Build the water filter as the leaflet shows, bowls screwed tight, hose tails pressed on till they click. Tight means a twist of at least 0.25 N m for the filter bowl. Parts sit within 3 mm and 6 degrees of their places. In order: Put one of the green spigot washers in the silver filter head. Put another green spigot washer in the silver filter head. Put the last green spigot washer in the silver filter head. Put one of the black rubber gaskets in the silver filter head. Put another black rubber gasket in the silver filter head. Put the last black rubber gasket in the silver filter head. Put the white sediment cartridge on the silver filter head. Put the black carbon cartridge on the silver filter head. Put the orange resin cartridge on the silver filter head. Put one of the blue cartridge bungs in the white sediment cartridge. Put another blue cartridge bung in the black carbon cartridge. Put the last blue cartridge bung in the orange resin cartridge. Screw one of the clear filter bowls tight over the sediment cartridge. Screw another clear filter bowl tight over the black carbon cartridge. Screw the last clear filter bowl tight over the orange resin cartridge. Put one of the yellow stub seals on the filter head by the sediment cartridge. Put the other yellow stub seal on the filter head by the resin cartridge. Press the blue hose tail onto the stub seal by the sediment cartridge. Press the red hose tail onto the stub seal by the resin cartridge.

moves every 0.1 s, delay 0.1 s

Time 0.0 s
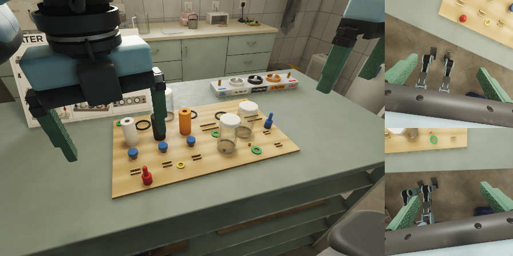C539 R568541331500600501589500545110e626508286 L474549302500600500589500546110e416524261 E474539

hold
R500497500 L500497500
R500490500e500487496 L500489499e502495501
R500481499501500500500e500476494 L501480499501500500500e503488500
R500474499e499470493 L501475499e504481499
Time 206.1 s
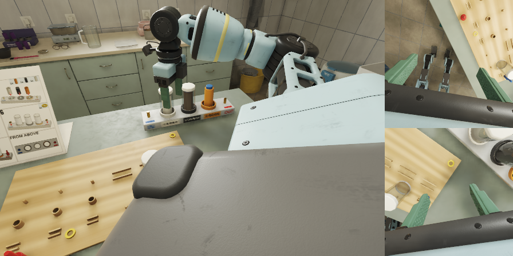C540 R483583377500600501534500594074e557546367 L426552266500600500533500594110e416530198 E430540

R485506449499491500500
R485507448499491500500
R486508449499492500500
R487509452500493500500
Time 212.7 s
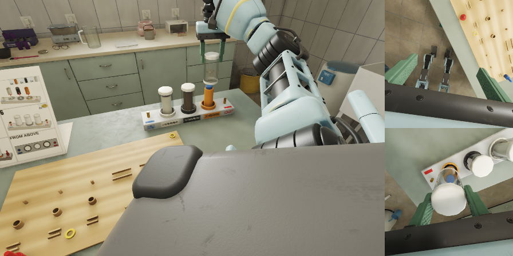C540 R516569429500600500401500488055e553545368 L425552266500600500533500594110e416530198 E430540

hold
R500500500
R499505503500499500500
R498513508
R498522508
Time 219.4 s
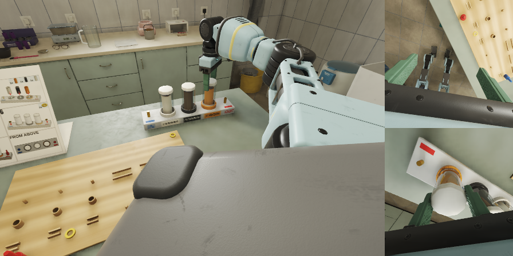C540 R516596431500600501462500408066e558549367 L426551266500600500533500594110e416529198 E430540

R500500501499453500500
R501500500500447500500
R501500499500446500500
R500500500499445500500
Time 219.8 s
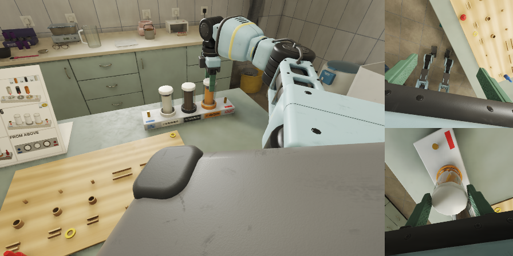C540 R516596431500600501537501407064e558549367 L426551266500600500533500594110e416529198 E430540

R500500500499445500500
R500500500499446500500
R500500500499446500500
R500500500499445501500
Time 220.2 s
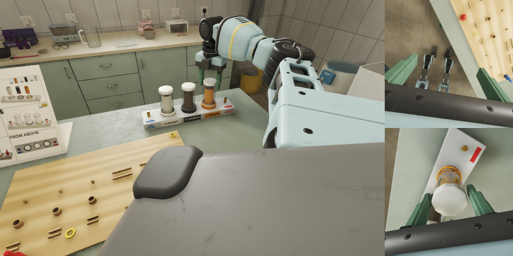C540 R516596431500600500594500465064e558549367 L426551266500600500533500594110e416529198 E430540

R500500500499446501500
R500500500500446500500
R500500500500445500500
R500500500499446500500
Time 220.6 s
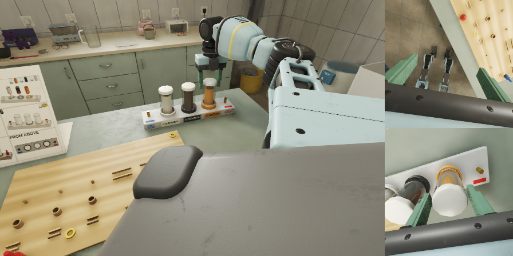C540 R516596431500600500589500546064e558549367 L426551266500600500533500594110e416529198 E430540

R500500500499446500500
R500500500499445500500
R500500500499445501500
R500500500499446501500
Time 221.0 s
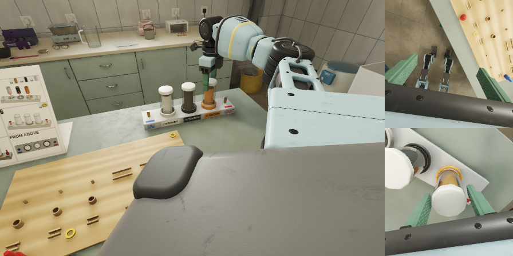C540 R516596431500600499525501597064e557548367 L426551266500600500533500594110e416529198 E430540

R500500500500446500500
R500500500500446500500
R501500500500446500500
R500500500499445500500e500503500
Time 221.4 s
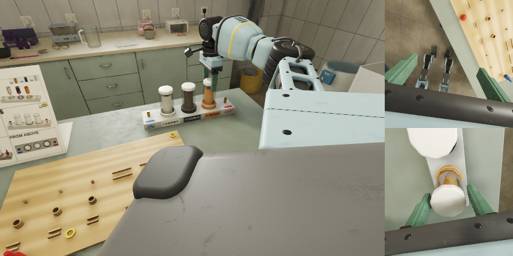C540 R516596431500600500445500584064e558548367 L426551266500600500533500594110e416529198 E430540

R500500500499445500500
R500500500499446501500
R500499500499446501500
R500500500500445500500
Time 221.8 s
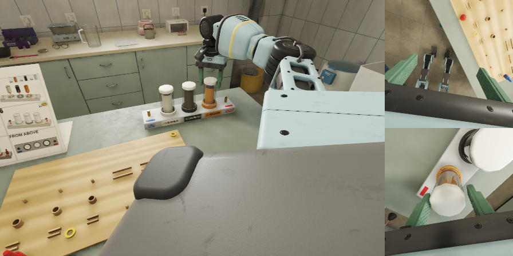C540 R516595431500600500401500515064e558548367 L426550266500600500533500594110e416529198 E430540

R500501500500451500482
R500501500500477500500
R500501500500506500500
R499501500500531500500
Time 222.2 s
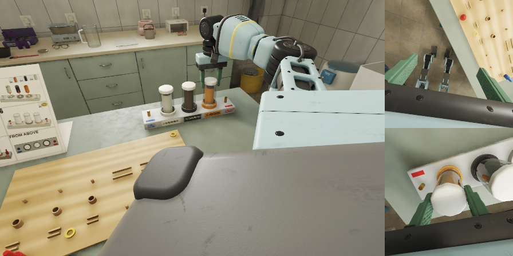C540 R516595431501600500402501479055e558548367 L426550266500600500533500594110e416529198 E430540

R499501500501548500500
R499501500501554500500
R499501500501555500500
R498501500501555500500
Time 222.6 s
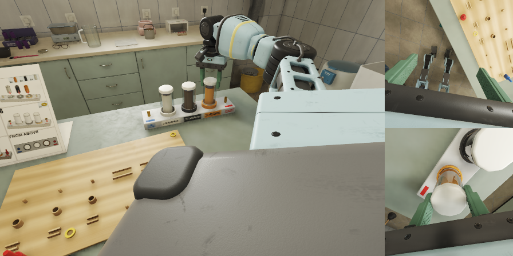C540 R517595431500600500416501554055e558548367 L426550266500600500533500594110e416529198 E430540

R498501500501555500500
R498501500501555499500
R498500501501555499500
R498500501501554499500
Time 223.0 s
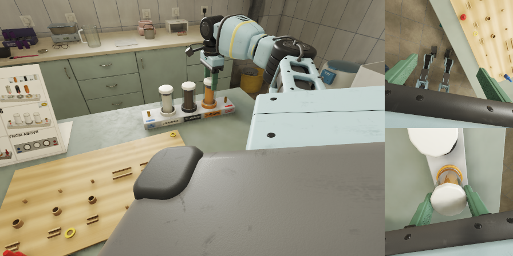C540 R517595431500600499484501599055e558548367 L426550266500600500533500594110e416529198 E430540

R498500501502554500500
R498500501502555499500e502499500
R498500501502555499500
R498500501502555499500e501500500
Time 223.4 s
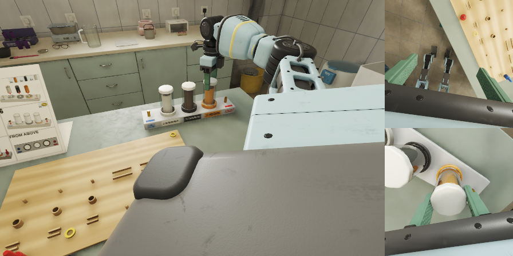C540 R516596431499600498562502578055e558547367 L426550266500600500533500594110e416529198 E430540

R498500502502555499500
R499500502502555498500e501500500
R499500502502555498500e501500501
R499500502502555498500
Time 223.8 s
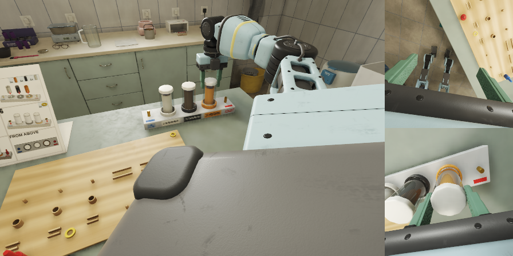C540 R516596431498600499600502506055e559547367 L426550266500600500533500594110e416529198 E430540

R499500501501555497500e499501501
R499500501500555498500e498501502
R499499501500555498500
R499499501500555498500e497501502
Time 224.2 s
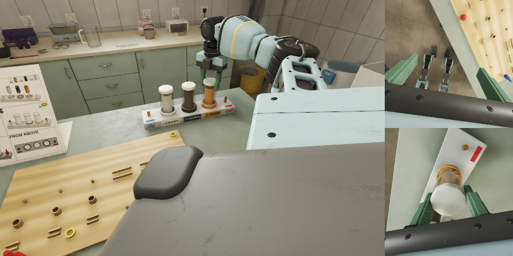C540 R516596431498600501571501430055e559547367 L426550266500600500533500594110e416529198 E430540

R500499501500555498500
R500499500500554499500
R499499500500555499500
R499499500500555499500e497501502
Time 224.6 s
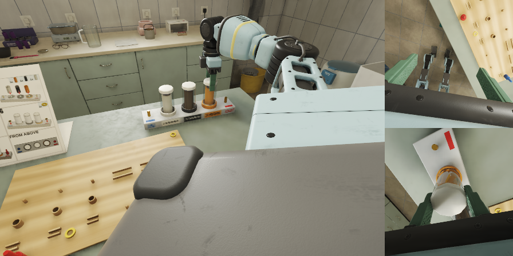C540 R516596431500600501495501400055e559547367 L426550266500600500533500594110e416529198 E430540

R499499500500551499500
R499499501500532500500
R499499501500511500500
hold
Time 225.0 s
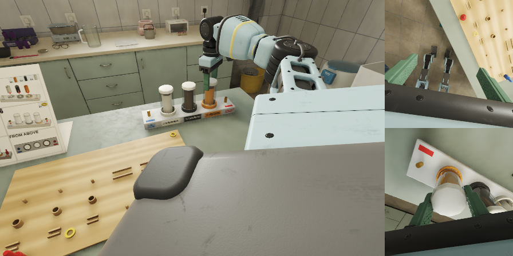C540 R516596431500600500449500414055e558547367 L426550266500600500533500594110e416529198 E430540

hold
R500500500
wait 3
R499499500500492500514
R499499501500482500509
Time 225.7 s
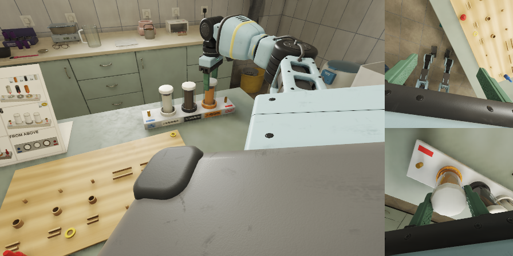C540 R516596431500600500453500412055e558547367 L426550266500600500533500594110e416529198 E430540

R499499501500466500500
R499499501499452501500
R499499501499446501500
R499499500499445500500
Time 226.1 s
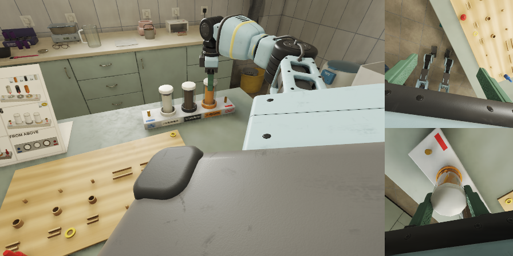C540 R516595431500600501515501401064e558547367 L426550266500600500533500594110e416529198 E430540

R500500500499445500500
R500500500499445501500
R500500500499446501500
R501500500499446500500
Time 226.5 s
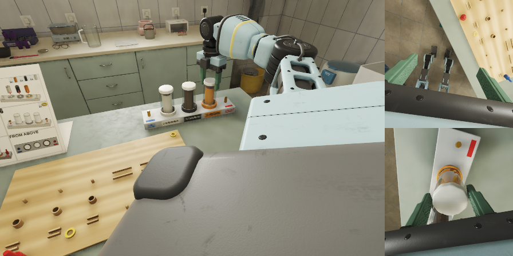C540 R516595431499600500584501445064e558547367 L426550266500600500533500594110e416529198 E430540

R500500500500445500500
R500500500500445500500
R501500499499446500500
R500500499499446500500
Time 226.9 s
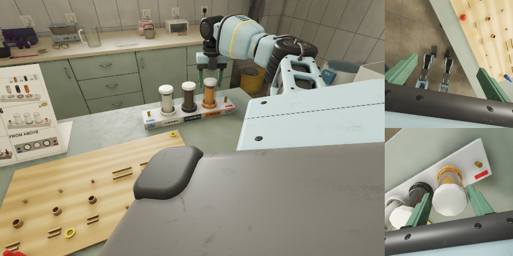C540 R516595431500600500597500526064e558547367 L426550266500600500533500594110e416529198 E430540

R500500500499445501500
R500500500499445501500
R500500500500446500500
R500500500500446500500
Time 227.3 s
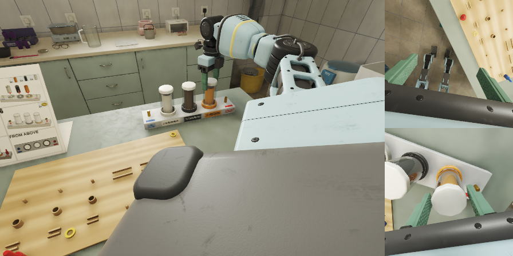C540 R516595431500600500546501589064e558547367 L426550266500600500533500594110e416529198 E430540

R500500500499445500500
R500500500499445500500
R500500501500445501500
R500500501500446501500
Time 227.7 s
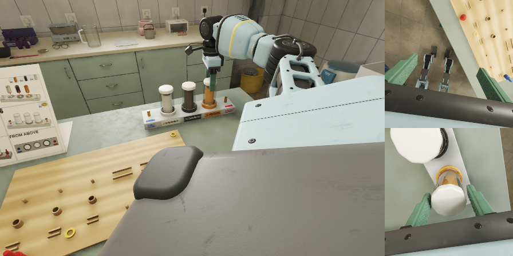C540 R516595431500600500464500593064e558547367 L426550266500600500533500594110e416529198 E430540

R500500500500446500500
R500500499499445500500
R500500500499445500500e500503501
R500500500499446501500
